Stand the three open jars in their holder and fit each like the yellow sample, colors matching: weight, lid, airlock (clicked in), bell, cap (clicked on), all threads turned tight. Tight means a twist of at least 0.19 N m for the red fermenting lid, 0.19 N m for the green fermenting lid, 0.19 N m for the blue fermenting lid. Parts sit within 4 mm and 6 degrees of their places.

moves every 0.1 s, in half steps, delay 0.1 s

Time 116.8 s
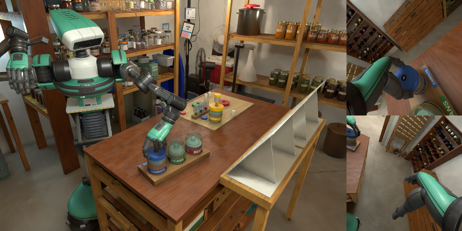C526 R351575485501600500532500405096t515488623i521606624m504606625r487607622l472604602e273576510 L484633451500600499575501567077t513499624i523407626m506407625r490457556l478459551e467589538

L500500497503500500500t500501500i500501500m500501500
Li500499500m500499500
L497502500t499501500
Lt499500500i500498500m500498500
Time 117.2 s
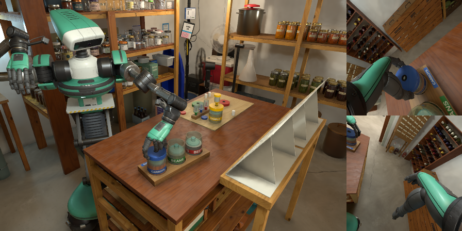C526 R352575484501600500532500405096t515488623i521606624m504606625r487607622l472604602e273576510 L484633451500600500575500567081t514502624i524406626m506405625r490457556l478459551e466588537

Lt499501500i500497500m500497500
Lt501508499i500492499m500492500r500501504l500500502
Lt501510499i500491499m500492500l500501503
L501492498500492500500t502506499i500494499r500502507l501502506
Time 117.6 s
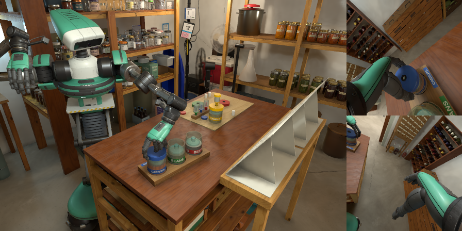C526 R352575484501600500532500405096t515488623i521606624m504606625r487607622l472604602e273576510 L484633451500600500575500567086t513504624i524403626m506403625r490457556l478459551e467589538

L502482501500478500500t501501500i500499500l500501503
L502480504500462500500r499500503
L500488503499444502500r500500502l500500502
L499496502499430502500r500500502
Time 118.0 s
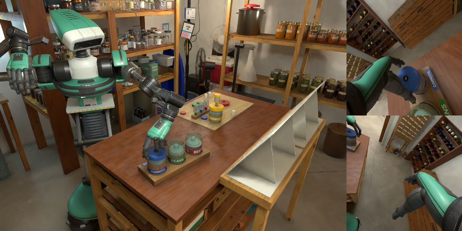C526 R351575484501600500532500405096t515488623i521606624m504606625r487607622l472604602e273576510 L484631451501600500566499575096t515512623i524396625m506396625r490459563l478460556e473598544

L497498500502418501500
L497498500502408501500r500500502l500500502
L497498500499402502500r500501501
L498498499499402502500
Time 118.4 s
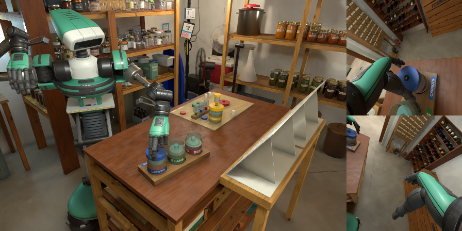C526 R352575484501600500532500405096t515488623i521606624m504606625r487607622l472604602e273576510 L485630451501600501516499599096t515511623i524396625m506396625r490459565l478460558e479608554

L498500499500402500500l501501501
L498500499502400501500
L500500497502400501500e459484452
L500500497503400500500
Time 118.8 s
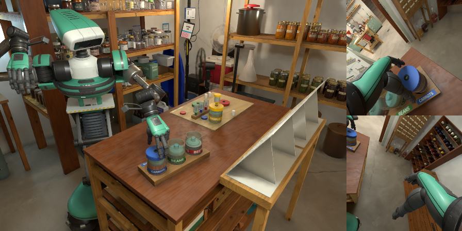C526 R352575484501600500532500405096t515488623i521606624m504606625r487607622l472604602e273576510 L485630451500600500437500578096t515511623i524396625m506396625r490460566l479461560e476611552

L500500497503398500500
L498502499503400500500t500497501i500502500m500501500
L497508500503418500500t500493501i500506500m500505500
L497518500503444500500i500506500
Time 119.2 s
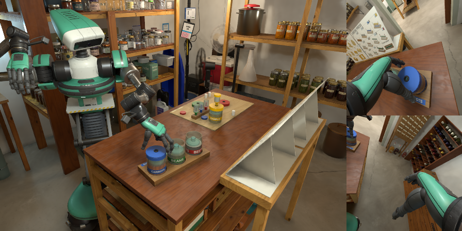C526 R352575484501600500532500405096t515488623i521606624m504606625r487607622l472604602e273576510 L485630450500600499401500514096t515510623i524397625m506396625r490460566l479461560e462603538

L499518502501470498500i500505500m500505500
L500508503500490500500i500506500m500505500
Lt501503500i500506500m500505500
Li500501500m500505500
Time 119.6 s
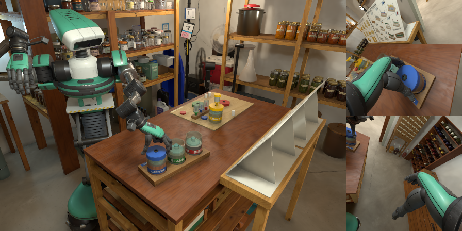C526 R351575484501600500532500405096t515488623i521606624m504606625r487607622l472604602e273576510 L485633450500600500401500487088t514506624i524404625m506401625r490460566l479461560e454598532

Lm500505500
Li499499500m500505500
Lt500494501i499504500m500502500
Lt501474503i499514501m500511499r500499498l500499498
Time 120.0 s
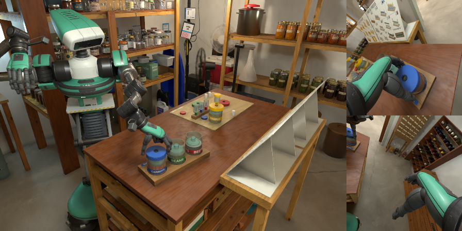C526 R352575484501600500532500405096t515488623i521606624m504606625r487607622l472604602e273576510 L485633451500600500401500487087t515508624i524405625m506407625r490460566l479461560e454598533

Lt502454499i499523500m500521497r500500497l500500497
Lt503448495i498528499m500526496r500500497l501500497
Lr500500497l501500497
Lt504450493i498529498m500527495r500500497
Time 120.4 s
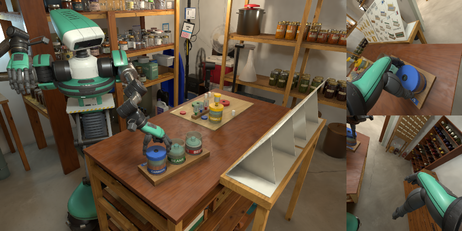C526 R352575484501600500532500405096t515488623i521606624m504606625r487607622l472604602e273576510 L485633451500600500401500487078t514500625i524408625m506408625r490460563l479461557e454598533

Lr500500497l500500498
Lr500500497l500500498
hold
L498502499500528500500r500499497l500499498
L500508497500568500500
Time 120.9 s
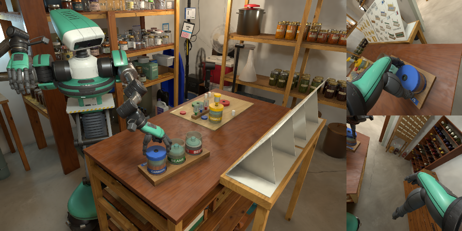C526 R352575484501600500532500405096t515488623i521606624m504606625r487607622l472604602e273576510 L485633451500600500401500487077t514500625i524408625m506408625r490460559l479461554e454598533

L500514500499590502500
L500518500499596502500t505450493r499499499l500499499
L498520499502598501500
L497524497503598500500
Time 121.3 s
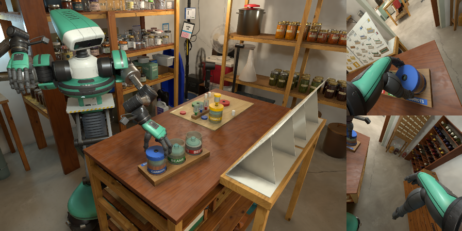C526 R352575485501600500532500405096t515488623i521606624m504606625r487607622l472604602e273576510 L485634451500600499410501545077t514500625i524408625m506408625r490459557l479460552e468610545

L496526499502598501500r500498499l500499499
L497528500502596501500
L497530500502596501500t504449493i498528498m500526496
L497532500502596501500
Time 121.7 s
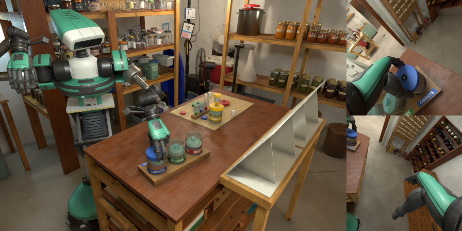C526 R351575485501600500532500405096t515488623i521606624m504606625r487607622l472604602e273576510 L485634450501600499463501593077t513500625i524408625m505408625r490457556l478458551e477613554

L498532499503596500500
L498532499503596500500
L501534498503596500500
L487510484497598495500
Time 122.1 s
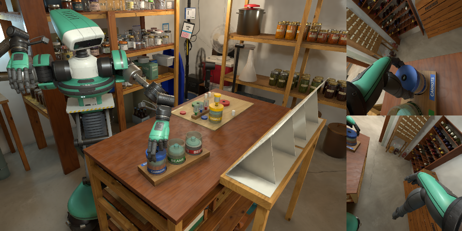C526 R351575485501600500532500405096t515488623i521606624m504606625r487607622l472604602e273576510 L485635450501600499525500597077t512500625i523408625m505408625r490457556l478458551e476607551

L495530496502562501500
L500536503
hold
L503532503504500501500
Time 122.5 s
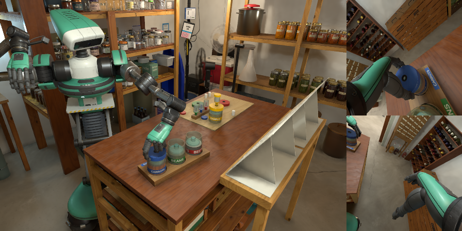C526 R351575485501600500532500405096t515488623i521606624m504606625r487607622l472604602e273576510 L484635450500600498572501570077t514502625i523410625m505410625r490457556l478458551e468592539

hold
hold
L501502496t504452495i499523498m501521496
L500498497t501478501i499511500m500510499
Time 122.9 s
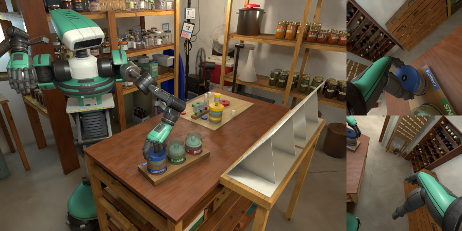C526 R351575485501600500532500405096t515488623i521606624m504606625r487607622l472604602e273576510 L484635450500600498572501570077t513502625i523410625m505410625r490457556l478458551e467591539

Lt500501500i499500500m500501500
Lt499501500i499499500m499499500
Lt499501500i500498500m500498500
L500498500500498500500t499500500i500498500m500498500
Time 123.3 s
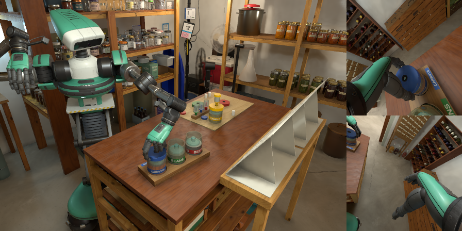C526 R352575484501600500532500405096t515488623i521606624m504606625r487607622l472604602e273576510 L484634450500600500572500570082t514506624i523408625m505409625r490457556l478458551e467590538

L501488498500486500500t499502500i500496500m500496500
L500480500502470501500t501506499i500489500m500488500r500502504l501502502
L500484503502450501500t502506498m501489500r500501504l500501503
L499492504500434500500t502504499r500502507l501502506
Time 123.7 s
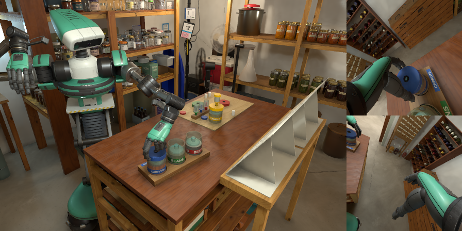C526 R352575484501600500532500405096t515488623i521606624m504606625r487607622l472604602e273576510 L484632449500600500563500577092t513509624i523402625m505403625r490458557l478459551e471596542

L499498504500424500500t501501500l500501504
L497498503500414500500t500498501r500500503
L497498500500406500500r500500502l500500502
L497500500499404502500r500500502
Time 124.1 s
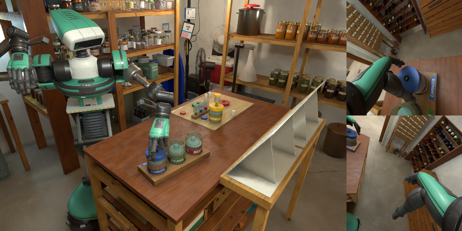C526 R352575484501600500532500405096t515488623i521606624m504606625r487607622l472604602e273576510 L485632450501600501512499599096t515512623i523396625m506396625r490459563l478461557e478609553

L499500502500402503500
L500500500502402501500r500500502l501500501
L501498498502402501500e466486457
L500500500503402500500l500500501
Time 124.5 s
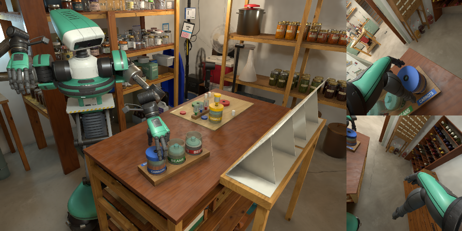C526 R352575484501600500532500405096t515488623i521606624m504606625r487607622l472604602e273576510 L485632451500600500442500581096t515511624i523396625m506396625r490459565l478461558e475611552

L500500500503402500500
L500500500503402500500
L500504500503410500500t500496501i500504500m500505500
L497514500503434500500
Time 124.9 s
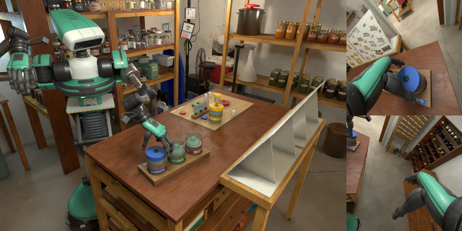C526 R352575484501600500532500405096t515488623i521606624m504606625r487607622l472604602e273576510 L485632451499600500402499521096t515511624i523396625m506396625r490459566l478461559e464606540

L496520502501460498500t500494500i500505500m500505500
Lt500495500i500505500m500505500
L500504503500496500500t500496500i500506500m500505500
L502500501i500505500m500505500
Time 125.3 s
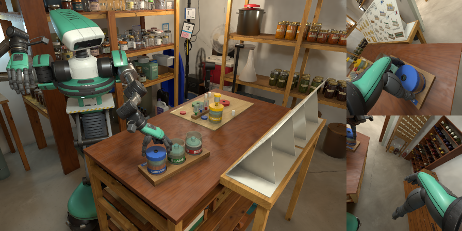C526 R351575484501600500532500405096t515488623i521606624m504606625r487607622l472604602e273576510 L485634451500600500401500487087t515504624i523403625m506402625r490459566l478461559e454599533

Lt499500500i500505500m500505500
Li500501500m500505500
Lt500495501i500502500m500502500
Lt501473501i500512500m500510499r500500498l501500499
Lt502454497i499522500m500520498r500500497l501500497
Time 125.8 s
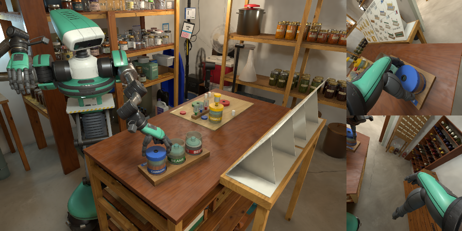C526 R352575484501600500532500405096t515488623i521606624m504606625r487607622l472604602e273576510 L485635451500600500401500487082t515505624i523407625m506407625r490459566l478461559e454599533

Lt503445492i498527499m500525496
Lm500525496r500500497
Lt504447491i498528498m500526495r500500497l500500498
Ll500500498
Lr500500497l501499498
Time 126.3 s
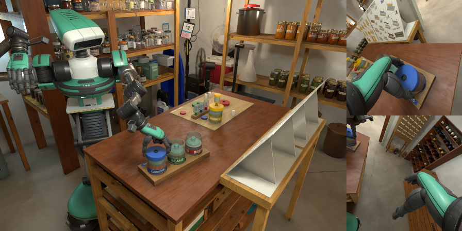C526 R351575484501600500532500405096t515488623i521606624m504606625r487607622l472604602e273576510 L485634451500600500401500487078t515501625i524408625m506408625r490459563l479461556e454599533

Ll501499498
L501502498500514500500r500499497l500499498
L501506498500552500500
L500512500500584500500r500499498l500500498
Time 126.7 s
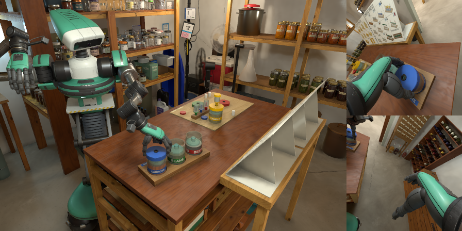C526 R351575484501600500532500405096t515488623i521606624m504606625r487607622l472604602e273576510 L485635451500600500400500491077t515500625i524408625m506408625r490459559l479459553e455600533

L499516502500596500500
L499520502502596501500r499499498l500499499
L497524500502596501500
L497526500500598500500
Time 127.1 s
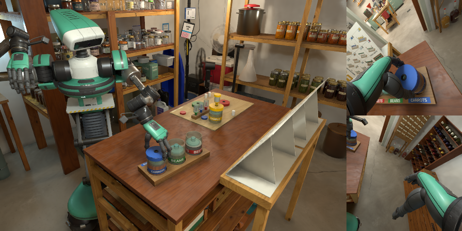C526 R351575485501600500532500405096t515488623i521606624m504606625r487607622l472604602e273576510 L485635450500600500421500562077t516500625i524408625m506408625r490458557l479459551e470612547

L496528502500598500500
L496528502502598501500
L497530500502596501500
L499532502500596500500
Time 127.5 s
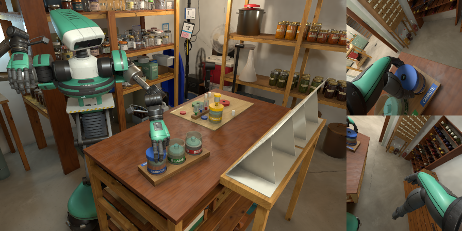C526 R351575485501600500532500405096t515488623i521606624m504606625r487607622l472604602e273576510 L485636450500600500483500598077t515500625i524408625m506407625r490458556l478458551e477613555

L499532502500596500500
L500532500503596500500
L493522492500600497500
L495526496498578499500
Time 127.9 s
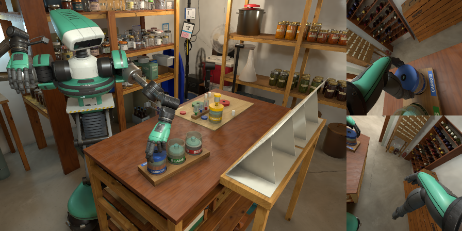C526 R351575485501600500532500405096t515488623i521606624m504606625r487607622l472604602e273576510 L485636450501600500552499585077t515500625i524408625m506408625r490458556l478458551e475606548

L499534502500536503500
hold
L500532503
hold
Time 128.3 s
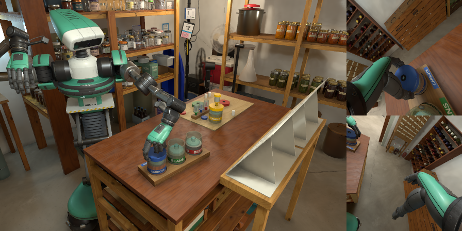C526 R351575485501600500532500405096t515488623i521606624m504606625r487607622l472604602e273576510 L484636450501600499572500569077t514501624i524409625m506409625r490458556l478458551e468592539

hold
L501502498t502466499i499516500m500515499
L500500497t500494501i500503500m500503500
L498502499t500501500i500499500m500499500
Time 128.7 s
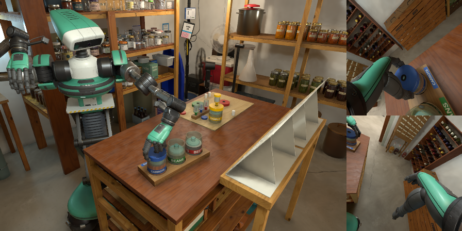C526 R351575485501600500532500405096t515488623i521606624m504606625r487607622l472604602e273576510 L484635450501600500572499570078t514502624i524409625m506408625r490458556l478458551e467592539

Lt499501500
Lt499500500i499498500m500498500
L500498500502498501500t500501500i500498500m500498500
L501488498500484500500t501506499i500490500m500491500r500501502l500501501
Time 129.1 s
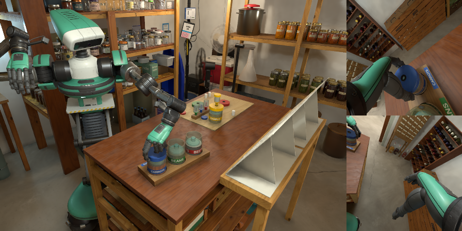C526 R352575484501600500532500405096t515488623i521606624m504606625r487607622l472604602e273576510 L484635450500600500572500570083t513505624i524407625m506406625r490458556l478458551e468593539

L500478500500468500500t501508499i500490500m500489500r500501504l501503503
L500484503500446500500m500492500l501502505
L500492503500428500500t501501500r500501506l500501503
L497498503499418502500t501498501l500500502
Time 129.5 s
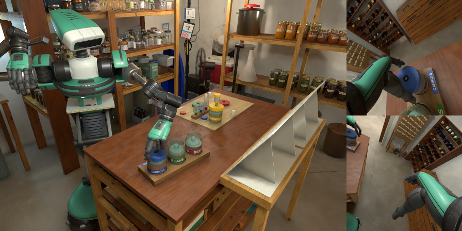C526 R352575484501600500532500405096t515488623i521606624m504606625r487607622l472604602e273576510 L485633450501600501547499588096t514513623i524397625m506396625r490459560l479461555e474602546

L496498502499406502500r500501505l500500502
L497500500500396500500r500500502
L498500499500394500500r500500502l501500502
L498500499500392503500m501500500
